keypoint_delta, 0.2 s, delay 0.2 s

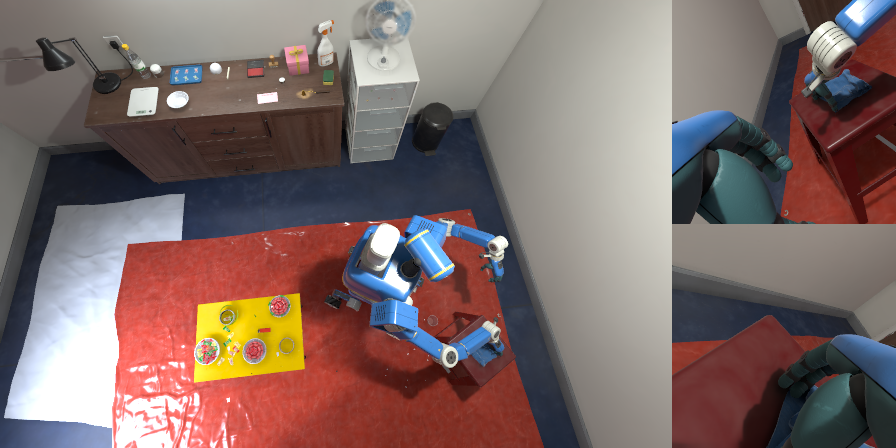R 895 1826 -56, 1 100 -3, 64 -3 -76, 75, tips 15 1 124, 21 91 126, 4 92 125. L 836 1614 307, -17 98 -12, -57 0 83, 52, tips 15 -13 124, 21 -80 125, 4 -80 125. Base. Camera 1821, 0 94 35, 100 0 0

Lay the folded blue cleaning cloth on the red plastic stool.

R499499502495500505507499491t501496500i500505500m500504500 L500500500498501504503501496t500500500i500500501m500500500 B500500500
